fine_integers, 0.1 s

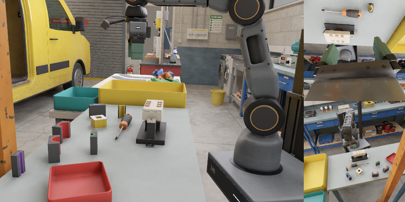R 432 -186 246, 0 0 -100, 0 -100 0, 94. Base. Camera 535 723 298, -17 -96 -22, -98 17 4
43241,-18591,24625,31412,1,1,9400,0,0,0

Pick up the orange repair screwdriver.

43370,-18686,24067,31400,892,1,5600,0,0,0
